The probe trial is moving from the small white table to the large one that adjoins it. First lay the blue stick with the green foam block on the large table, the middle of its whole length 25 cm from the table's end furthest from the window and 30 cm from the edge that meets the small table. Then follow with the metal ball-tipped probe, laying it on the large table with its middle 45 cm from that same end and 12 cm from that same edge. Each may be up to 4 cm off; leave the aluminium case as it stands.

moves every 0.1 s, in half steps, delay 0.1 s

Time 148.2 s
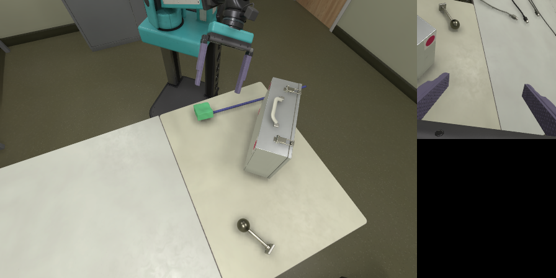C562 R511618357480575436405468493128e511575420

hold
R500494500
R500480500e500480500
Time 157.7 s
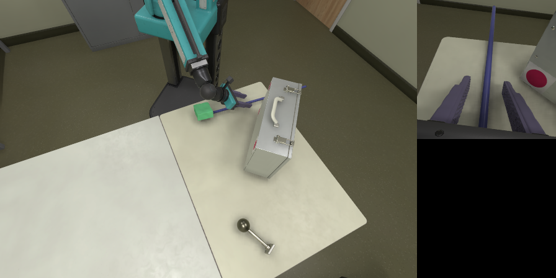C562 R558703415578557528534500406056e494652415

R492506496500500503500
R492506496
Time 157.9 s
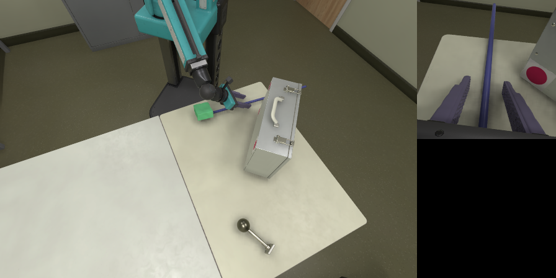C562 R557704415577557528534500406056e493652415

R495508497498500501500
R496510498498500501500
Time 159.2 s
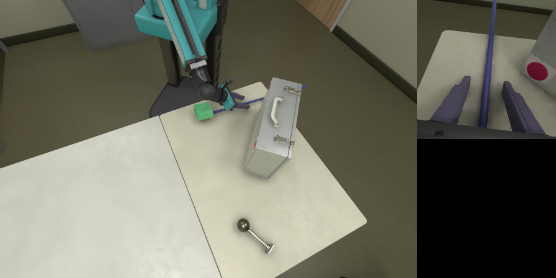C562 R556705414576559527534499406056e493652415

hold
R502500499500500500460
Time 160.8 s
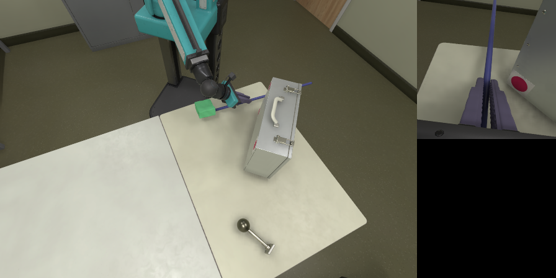C562 R558694410576559528534500406011e494643411

hold
hold
hold
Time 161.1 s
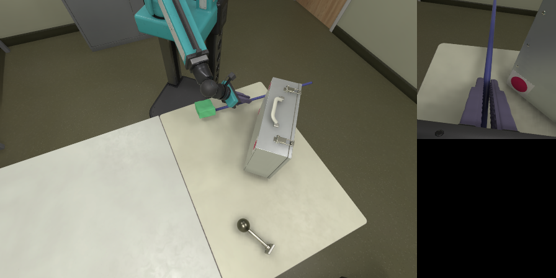C562 R558694410576558528534500406011e494643411

hold
hold
hold
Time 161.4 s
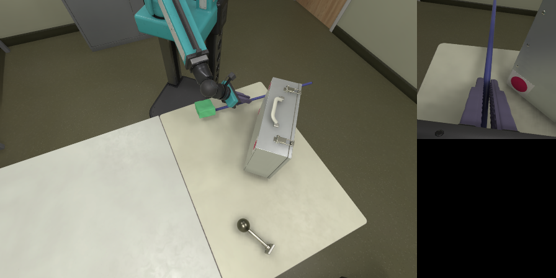C562 R558694410576558528534500406011e494643411

hold
hold
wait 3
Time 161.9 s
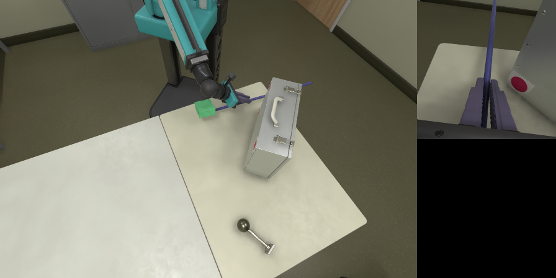C562 R558694410576558528534500406011e494643411

hold
hold
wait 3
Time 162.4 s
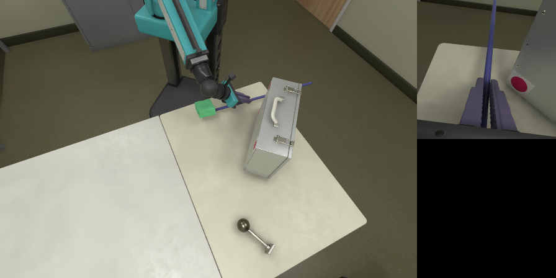C562 R558694410576558528534500406011e494643411

hold
hold
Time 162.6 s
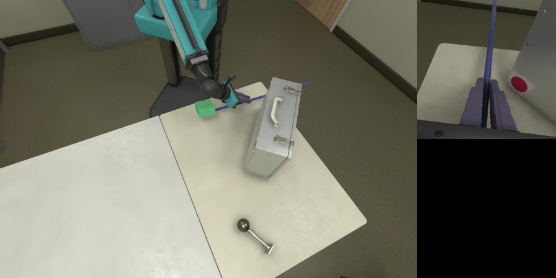C562 R558694410576558528535500406011e494643411

R481494493
R460490486502496499500
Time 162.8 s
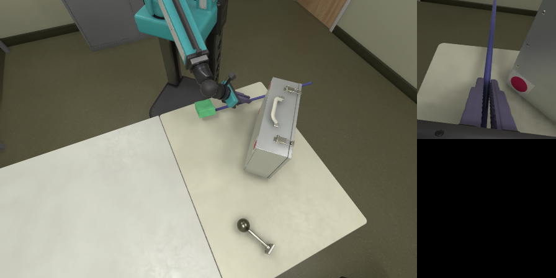C562 R558694410576558528534500406011e494643411

R438488482502494499500
R421490477502494499500
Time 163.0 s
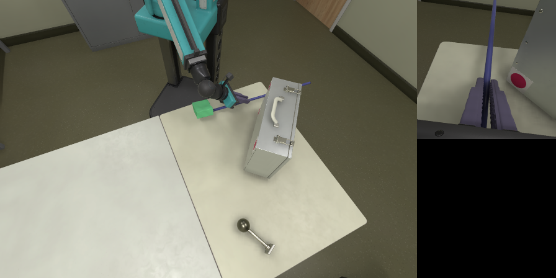C562 R554693409576558529535500406011e491642410

R406490475499494498500
R397490474499494498500
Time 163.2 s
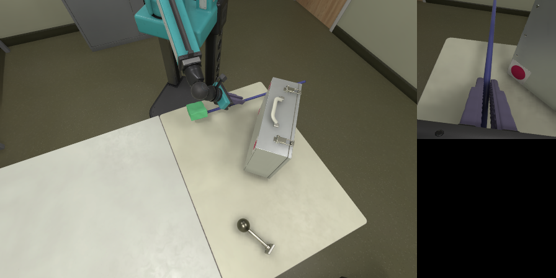C562 R546692406576557531537500407011e485642407

R393490475500494500500
R390492475
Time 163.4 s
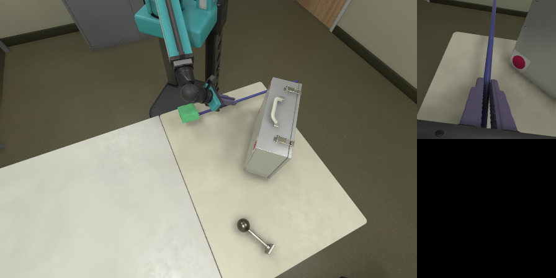C562 R535691404576557532539499408011e476641404

R390492477
R390492480500502500500
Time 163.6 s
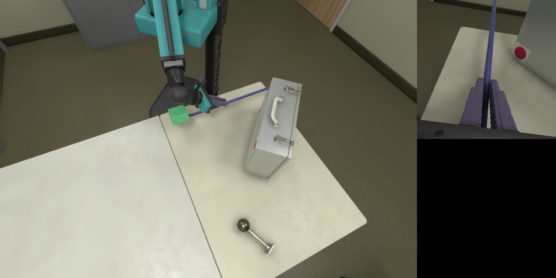C562 R524690401576557533540499409011e467641401

R389492483501504502500
R389492486501506502500
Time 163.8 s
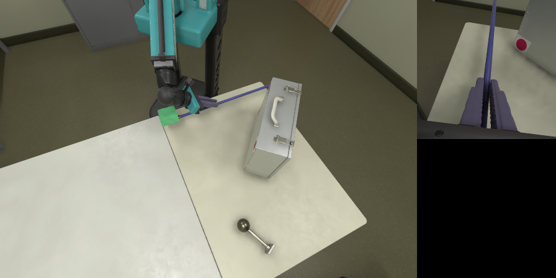C562 R512689399576556532540499408011e457640400

R389492486500508503500
R389492486500510503500
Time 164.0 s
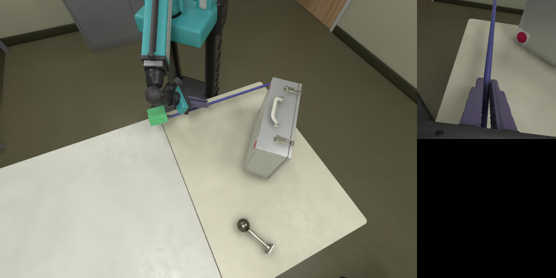C562 R500688397577556531538499407011e448639399

R389494483501514504500
R388496481501520504500
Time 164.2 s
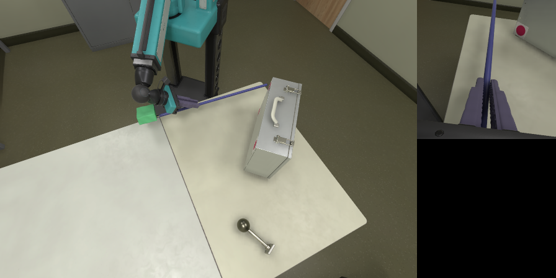C562 R489687396577557528534499406011e438638400

R390496477500526503500
R393498472500530503500
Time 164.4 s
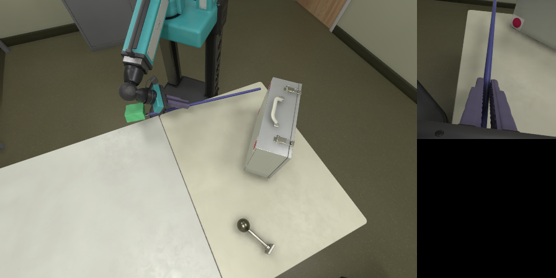C562 R477686394579558522527500404011e428637401

R405500465500534503500
R417500457498538501500
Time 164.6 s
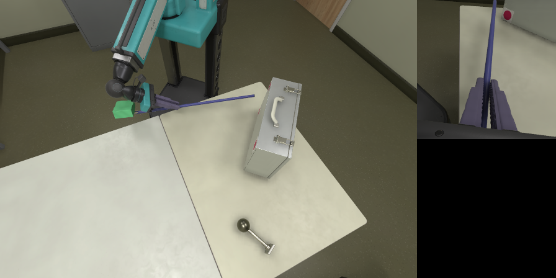C562 R466686391580558513517500401011e417637404

R429502450497540500500
R441502445497540500500
